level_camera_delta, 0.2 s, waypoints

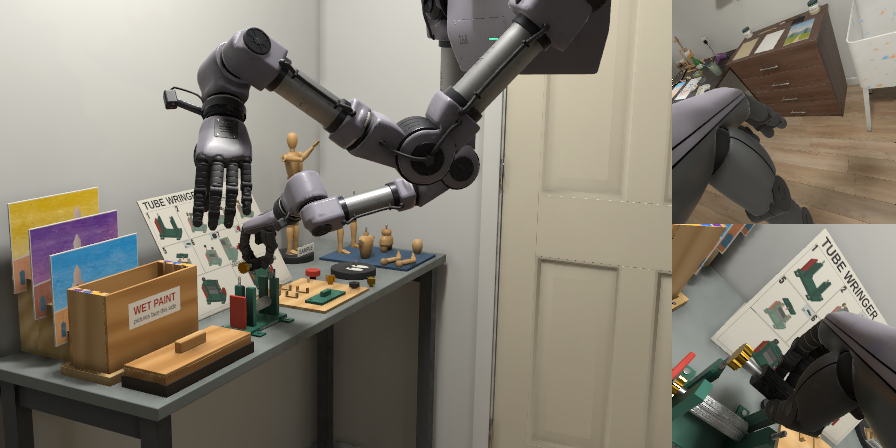R -170 458 1866, -7 96 27, -86 -19 47, 18, tips 15 30 124, 22 64 125, 5 63 125, -12 42 56, -28 40 51. L -186 228 1224, -12 99 -2, -16 0 99, 96, tips 15 12 123, 26 -105 124, 5 -106 125, -16 -106 122, -40 -102 103. Base. Camera 601, 0 20 98, 100 0 0

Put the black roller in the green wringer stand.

R494528484500500501485t502521493i499491497m500489495r500500500l500500500 L500501500500500500500 B500500500
